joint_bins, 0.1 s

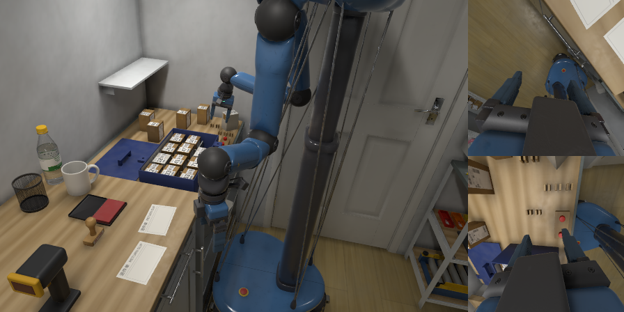R joints 9 -21 123 -3 -91 72, 335 -269 954, 17 -8 -98, -97 -16 -15, 63. L joints 75 -6 119 0 -113 -40, 160 510 1000, 0 0 -100, 56 -83 0, 94. Torso joints 834. Base. Camera 11 1117 1639, 14 -83 -53, -98 -21 6

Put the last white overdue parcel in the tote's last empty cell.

144 138 122 124 115 148 170 128 128 128 128 128 128 255 128 128 128 128
